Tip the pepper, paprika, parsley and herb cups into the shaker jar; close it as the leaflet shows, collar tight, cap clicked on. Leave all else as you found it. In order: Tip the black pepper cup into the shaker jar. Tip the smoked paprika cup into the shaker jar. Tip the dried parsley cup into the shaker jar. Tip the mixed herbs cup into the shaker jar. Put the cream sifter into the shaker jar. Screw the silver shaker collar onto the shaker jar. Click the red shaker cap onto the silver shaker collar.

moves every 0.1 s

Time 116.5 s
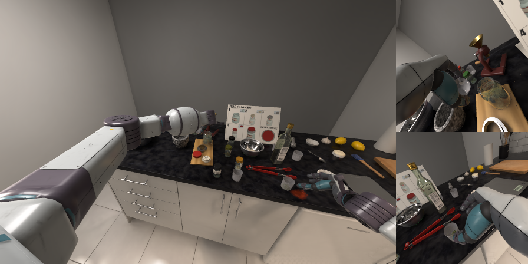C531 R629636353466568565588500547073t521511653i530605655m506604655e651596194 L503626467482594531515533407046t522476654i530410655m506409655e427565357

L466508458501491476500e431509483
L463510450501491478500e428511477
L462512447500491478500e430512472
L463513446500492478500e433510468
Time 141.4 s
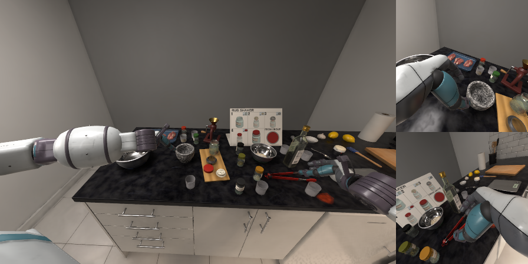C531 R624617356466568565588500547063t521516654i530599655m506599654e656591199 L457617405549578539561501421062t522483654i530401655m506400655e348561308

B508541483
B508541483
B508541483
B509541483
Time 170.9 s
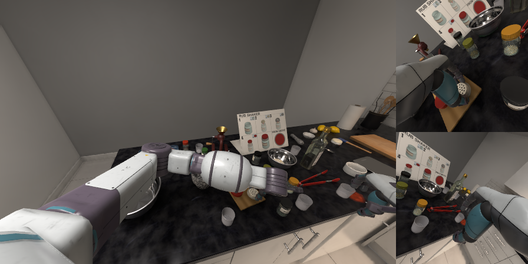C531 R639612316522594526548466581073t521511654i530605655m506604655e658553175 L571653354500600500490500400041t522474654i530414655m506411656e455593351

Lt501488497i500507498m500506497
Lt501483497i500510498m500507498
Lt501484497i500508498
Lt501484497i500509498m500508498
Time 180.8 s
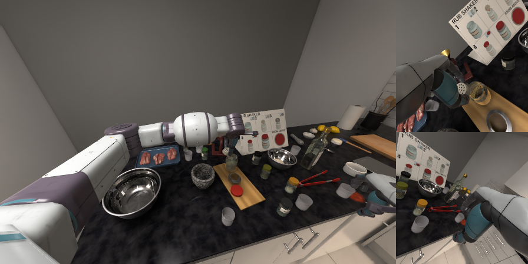C531 R639612316522594526548466581073t521511654i530605655m506604655e659553175 L545624403500600500490500400039t522473653i530416654m506412655e427573356

hold
hold
L510501499504500500500
L519504497507500500500e516501502
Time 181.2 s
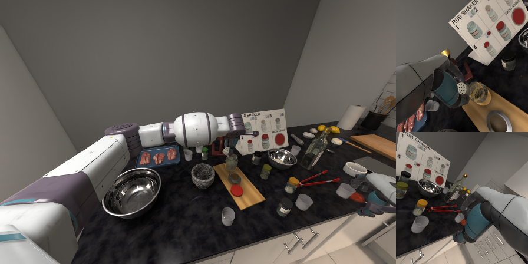C531 R640612316522594526548466581073t521511654i530605655m506604655e659553175 L546624403500600502490502400039t522473653i530416654m506412655e429573356

L522508496509500500500e517503502
L518509497509500500500e514505500
L510511498e508507499
L503510499e503505499
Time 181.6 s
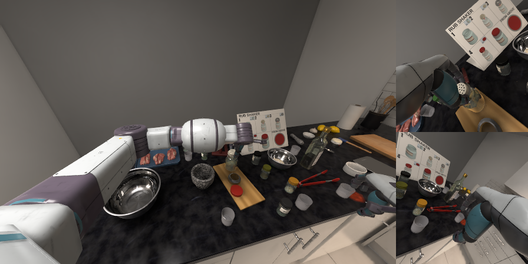C531 R639612316522594526548466581073t521511654i530605655m506604655e658553175 L553627402500599513490513401039t522473653i530416654m506412655e434575356

L499510499
L499505499t500484497m501509497
L500501497
L500501496
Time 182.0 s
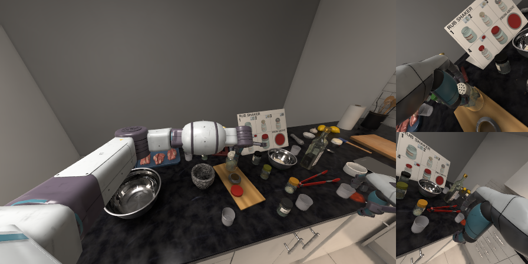C531 R639612316522594526548466581073t521511654i530605655m506604655e659553175 L553630402500599513490513401039t522473653i530416654m506412655e434576356

L500502498497500500500
L500503502493500500500
L500503504491500501500
L500504505492500501500
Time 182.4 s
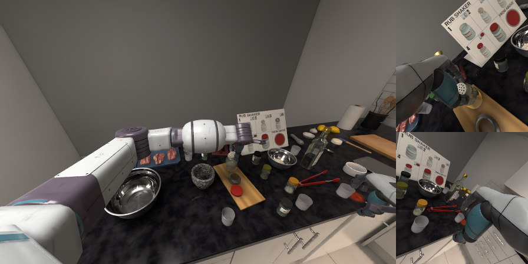C531 R639612316522594526548466581073t521511654i530605655m506604655e659553175 L553631401500600505490505401039t522473653i530416654m506412655e435577356

L500503503495500500500
hold
L500499500
hold
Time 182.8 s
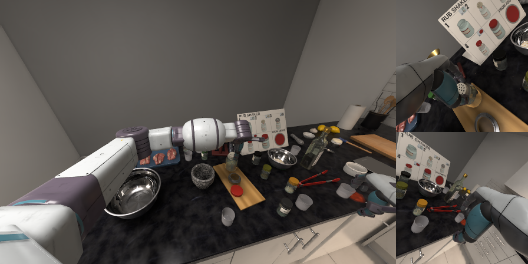C531 R639612316522594526548466581073t521511654i530605655m506604655e658553175 L553631402499600500490500400039t522473653i530416654m506412655e435577356

hold
L500502500t500490498i500506499m500505498
L500503500t500498500i500501500m500501500
Lt500501500i500499500m500499500
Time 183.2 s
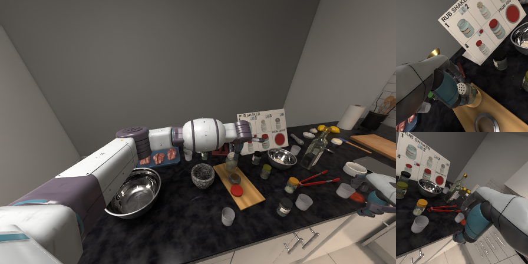C531 R639612316522594526548466581073t521511654i530605655m506604655e658553175 L553632402499600501490500400039t522473653i530416654m506412655e436577356

hold
L500500500t500501500i500499500m500499500
Lt500501500i500498500m500499500
Lt500504500i500495500m500495500
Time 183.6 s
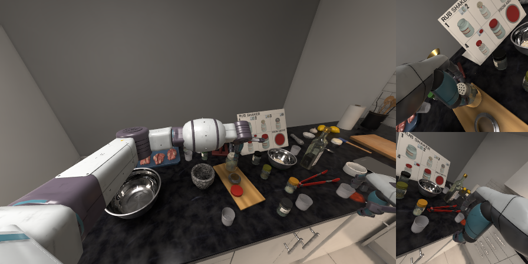C531 R639612316522594526548466581073t521511654i530605655m506604655e658553175 L553632402499600501490501400042t522475653i530414655m506410655e436577356

Lt500508500i500490500m500491499
Lt500510500i500488500m500489499
Lt500511500i500487500m500490499
Lt500511500i500488500m500491500
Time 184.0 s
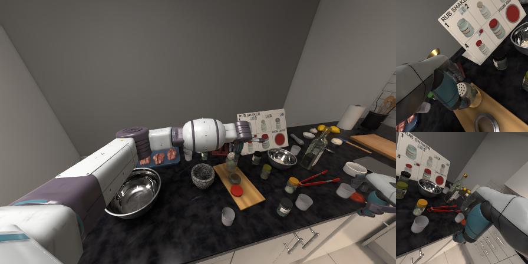C531 R639612316522594526548466581073t521511654i530605655m506604655e658553175 L553632402499600501490500400061t522483653i530403655m506400654e436577356

Lt500511500i500488500m500491500
Lt500508500i500491500m500492500
hold
Rt500497500i500503500m500503500 L500499500
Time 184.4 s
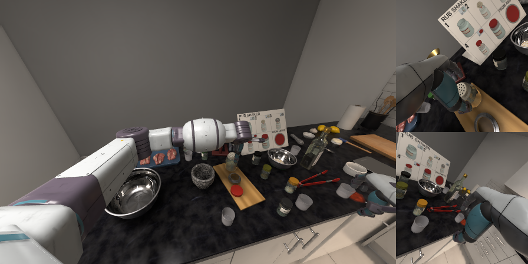C531 R639612316522594526548466581073t521511654i530605655m506604655e658553175 L553632402499600501490500400084t522495653i530390655m506390654e436577356

Rt500494500i500506500m500507500 L500495500
Rt500491500i500509500m500510500 L500489500500501500500
Rt500491500i500509500m500509500 L500483498500503500500e497488502
L500480495500507500500
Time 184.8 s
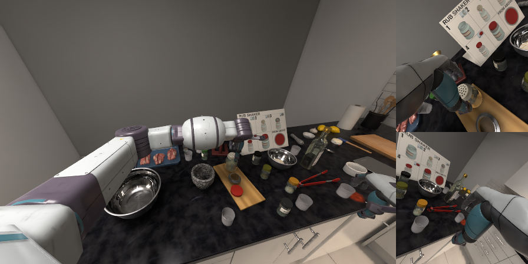C531 R639612316522594526548466581090t521503654i530614655m506614655e658553175 L553628401500600500488500401087t522496653i530389655m506389654e435575356

L500481491500513500500
L499488486499519500500
L499493481500524500500
L499498477500527500500e474496497
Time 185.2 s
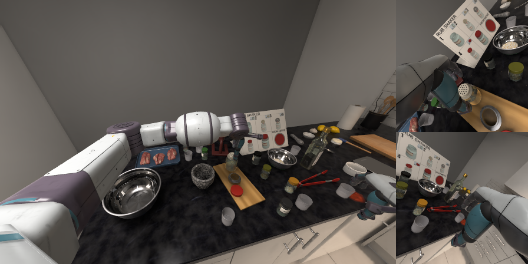C531 R639612316522594526548466581096t521500654i530616655m506616655e658553175 L553622396499600501463501407087t522496653i530389655m506389654e428572356

L500501473499529499500e474497496
L500504472499529499500e476500496
L499513473499528499500e479505495
L499525476498527499500e483510494
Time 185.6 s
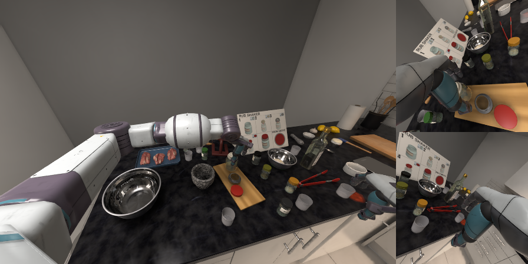C531 R639612316522594526548466581096t521500654i530616655m506616655e658553175 L553625384499600502428501431087t522496653i530389655m506389654e418572355

L500533481498525499500e487513494
L500537485499521499500e492514495
L499531490499514500500
R499500501501500501500 L500519494499509500500
